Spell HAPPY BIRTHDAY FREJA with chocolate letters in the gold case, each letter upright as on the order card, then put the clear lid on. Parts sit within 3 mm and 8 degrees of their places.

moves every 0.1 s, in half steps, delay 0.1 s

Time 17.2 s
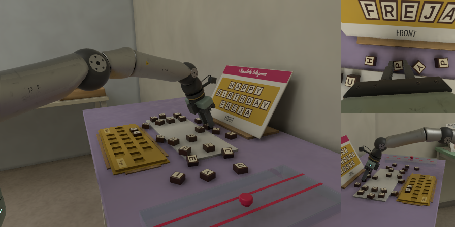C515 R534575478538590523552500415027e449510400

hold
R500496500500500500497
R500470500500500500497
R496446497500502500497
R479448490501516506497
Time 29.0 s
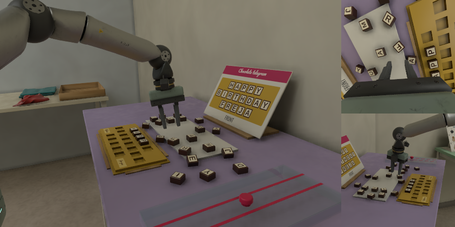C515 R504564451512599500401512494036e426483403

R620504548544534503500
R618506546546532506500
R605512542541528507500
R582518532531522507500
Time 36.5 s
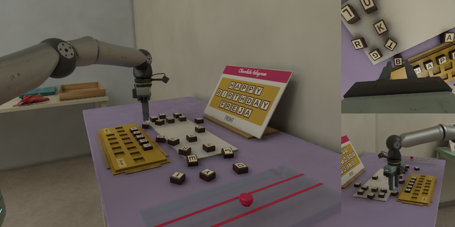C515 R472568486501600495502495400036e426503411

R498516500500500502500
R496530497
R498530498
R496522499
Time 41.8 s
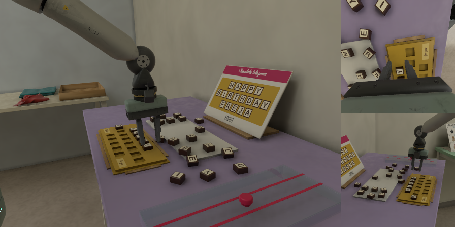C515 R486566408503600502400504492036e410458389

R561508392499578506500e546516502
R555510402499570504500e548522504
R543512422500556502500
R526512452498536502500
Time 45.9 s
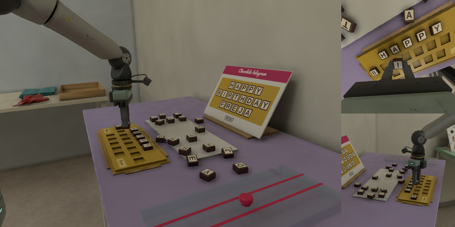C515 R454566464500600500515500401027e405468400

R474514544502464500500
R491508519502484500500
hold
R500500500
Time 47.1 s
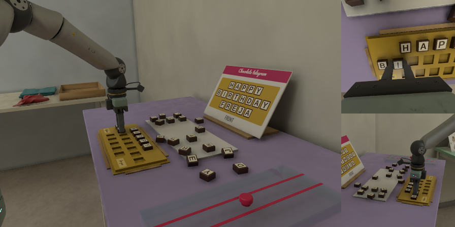C515 R449575472500600500536500407027e406475404

hold
R500500500500500502510
R500500500500500502509
R500502498500500500500
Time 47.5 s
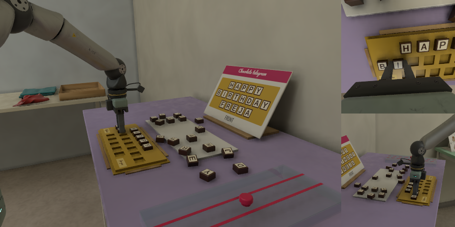C515 R449575472499600500536500407037e406475404

hold
R500490500
R500472500
R505462507502508500500
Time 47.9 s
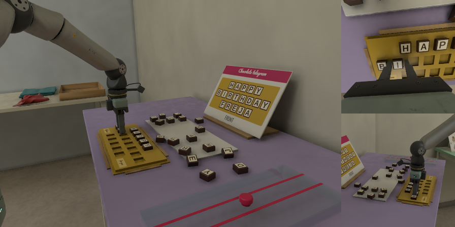C515 R449573472499600500536500407036e406473403

R517468521508522501500
R533478536513542504500
R546484550521562510500
R555486562524572512500
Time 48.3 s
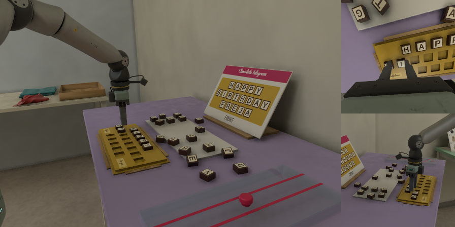C515 R454567477498600508513508401036e410475403

R558490564524576516500
R556492564525576520500
R558496564524574524500
R558498564524574528500
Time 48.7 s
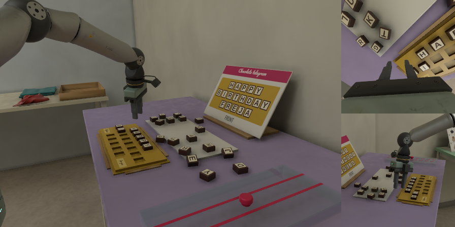C515 R466564491495596528455522413036e419484406

R558502564523572532500
R556502566523570534500
R558504566522570538500
R553508560520562538500
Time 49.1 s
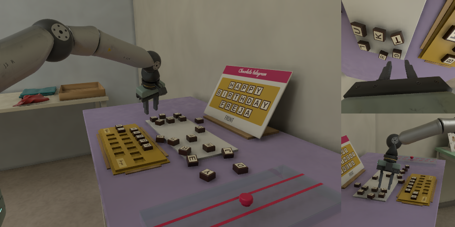C515 R479565506492588546413516454036e431499408

R541514545517546531500
R525514531513530520500
R512508516507514509500
hold
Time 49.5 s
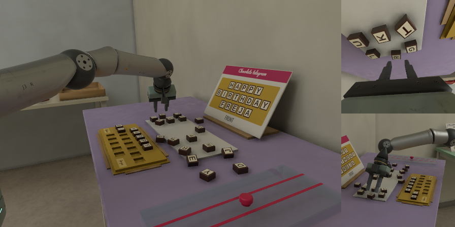C515 R487567514491581558401500484036e439512407

hold
R500500500
R500506500
R500518498
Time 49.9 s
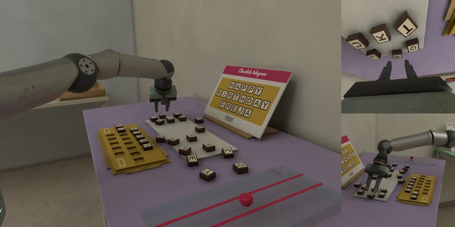C515 R487567514491581558401500484036e439512407

R501526496
R500522498
R500514500
R500508500
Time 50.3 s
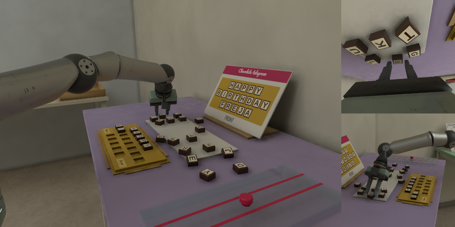C515 R487572514491581558401500484036e439513407

hold
hold
R500500500500498500488
hold
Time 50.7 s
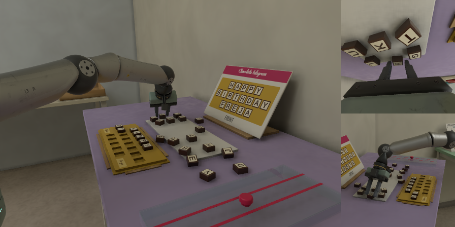C515 R487572514490581558401500483036e439514407

hold
hold
R500498500
R500480500500502500497
R498460498500500500497
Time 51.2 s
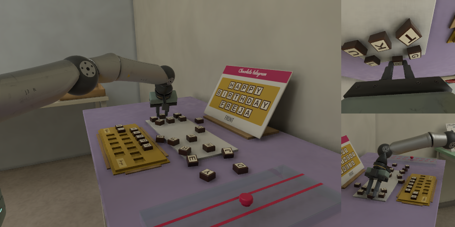C515 R487571514490581558401500484027e439513407

R489458482500498500497
R476468464500496500500e458402497
R459476442500492500497
R452486425498492500497
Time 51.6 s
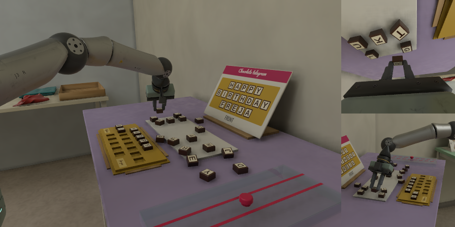C515 R482563506489580558402500480027e432493406

R445492416498490500497
R438496411498488500500
R437498406498488502497
R437502406498488502497
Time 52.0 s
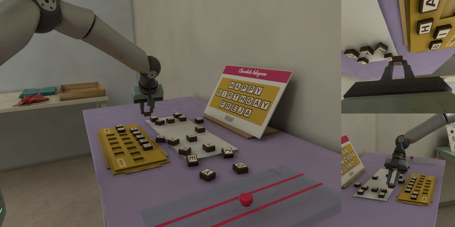C515 R469562487484581557404501473027e424471396

R438508409498488502497
R438510409500488502500e479444454
R446516420500490502497e484458463
R460522439498492500500
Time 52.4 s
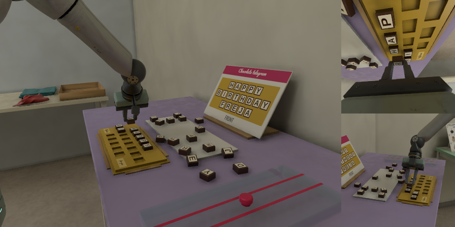C515 R455564468479580556406500465027e420458385

R478520464
R490508486
hold
hold
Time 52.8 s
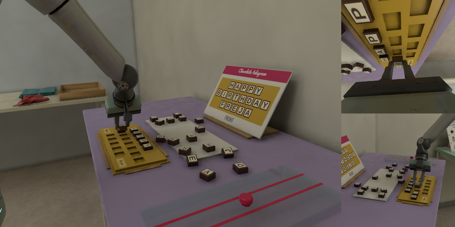C515 R452566463479581555407500463027e420456383

R502504500
R502518500502500500497
R502530500502500500497
R502532500
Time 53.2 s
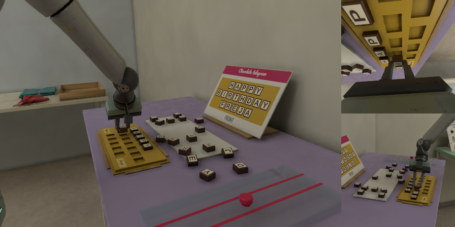C515 R453570463478581555407500463027e421458385

R500526500500500500497
R500514498500500500497
R500504500
hold
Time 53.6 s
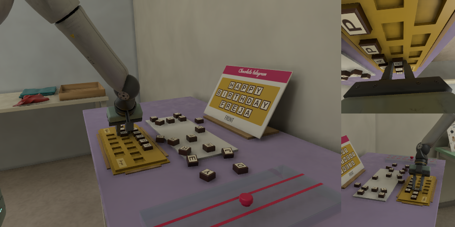C515 R453573463478580555407500463027e423460386

hold
R500500500500500500510
R500500500500500500509
hold
hold
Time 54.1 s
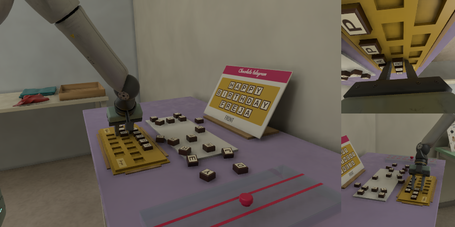C515 R453574463478581555407500463036e423460386

R500490500
R500472500
R505464505499494494500
R514472512499480484500
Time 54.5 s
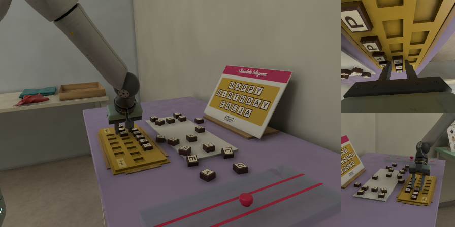C515 R453570463479581555407501463036e421458384

R525482522499462471500
R534488530497448459500
R541490535496438453500
R541492535493432454500
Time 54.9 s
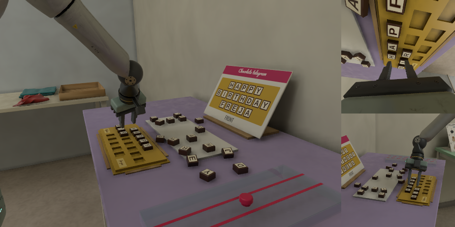C515 R459566468483587547427521435036e420461388

R543496536493432456500
R542498537493432458500e500540536
R543498536490430460500
R541500535488428462500
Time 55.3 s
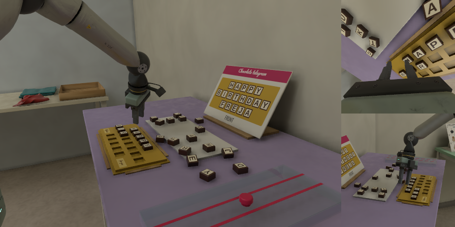C515 R468565476491593535479533408036e421470396

R543502536486428465500
R542506537485428467500
R542508537483426471500
R541508535480426472500
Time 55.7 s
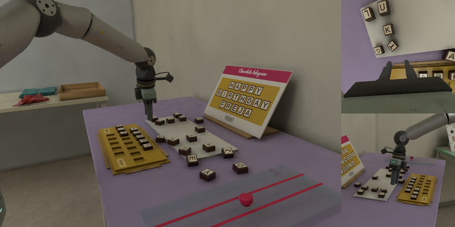C515 R478565484501598522540520410036e426484403

R537512533484434477500
R528516525487448484500
R520514515491468490500
hold
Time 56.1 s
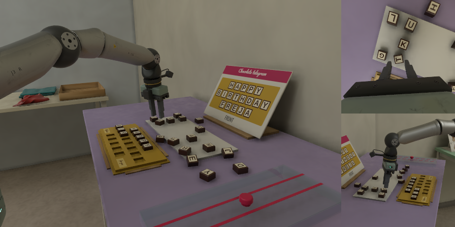C515 R485568490508599511577501436036e432501408

R500500502500498500500
R500500500500500500500
hold
R500506500
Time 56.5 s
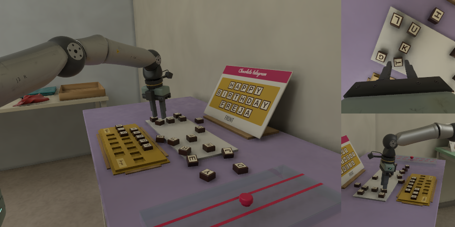C515 R485569491508599511579500438036e432502408

R500516502
R500524502
R502522502
R500514500
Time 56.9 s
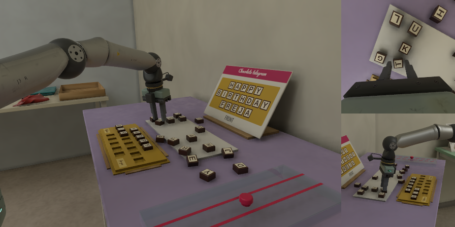C515 R485572491508599511579500438036e433504409

hold
hold
hold
hold
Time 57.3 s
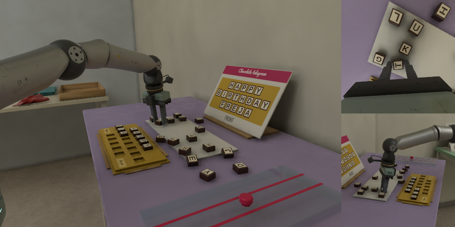C515 R485574491508599511579500438036e433504409

R500500500500500500488
hold
hold
hold
R500488500500500500496
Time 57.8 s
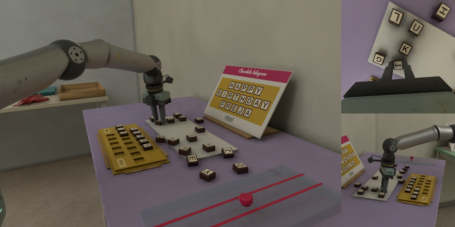C515 R485574491508599511579500438027e433504409

R500466500
R497458493500508500500
R488468484500524502500
R479480470499544506500
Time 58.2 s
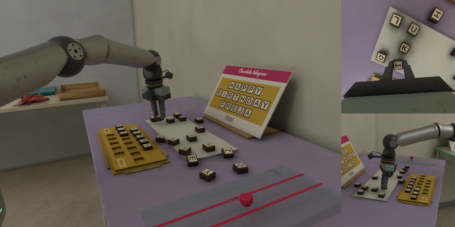C515 R485567490509599510575500434027e431498408

R471484457497564506500
R466488450497576506500e448438493
R462492449497578506500e446446493
R464494447497578506500e450454494
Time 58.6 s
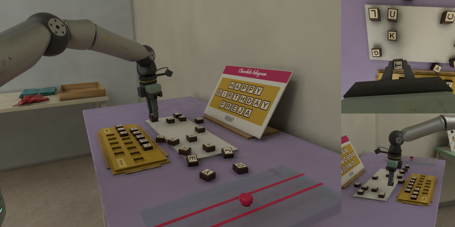C515 R478564481508600505535502406027e420484406

R464494447495578503500
R464498449496578501500
R464500449496578501500
R464502447496578499500
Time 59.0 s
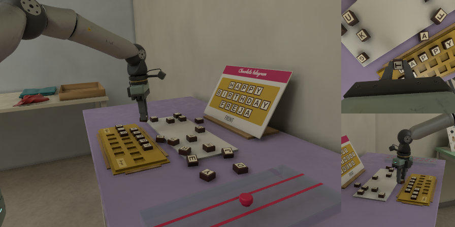C515 R470563469507600498476500403027e410476404

R464506447494578497500
R464508449494578497500
R464510449495578495500
R467512454497568495500
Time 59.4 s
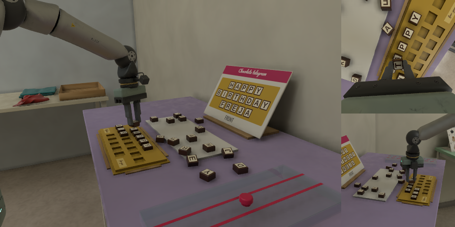C515 R461565456505599490420498440027e399472403

R475516465497552495500
R485516479496534497500
R493508491
R498502498500502500500
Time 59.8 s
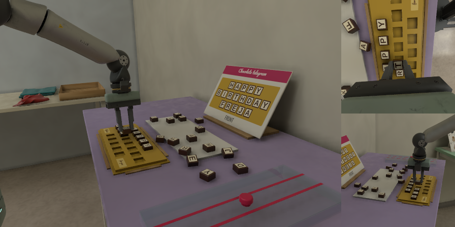C515 R457568451504599487407499463027e395471403

hold
hold
R500516500e495510507
R500530500
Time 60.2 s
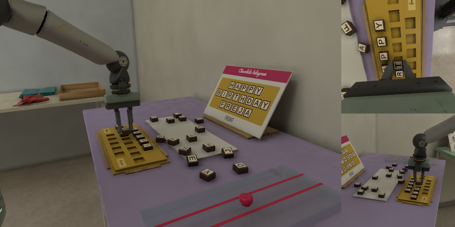C515 R457568451504599488407500463027e394472403

R500532500
R500524498
R500514500
hold
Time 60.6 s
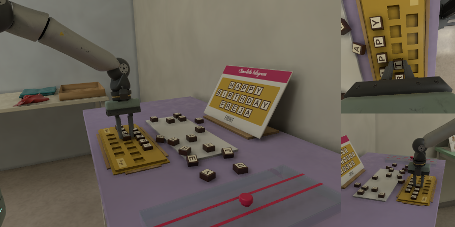C515 R457574451504599487407499463027e394475405

hold
R500500500500500500510
R500500500500500500509
hold
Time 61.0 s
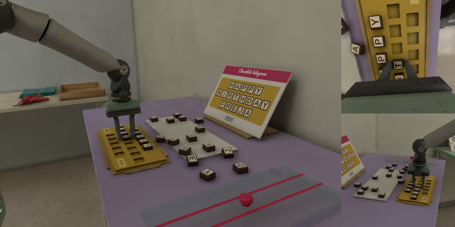C515 R457575451504599487407500463036e394475405

hold
R500496500
R500480500
R500466502500498500500
R509470506500484498500
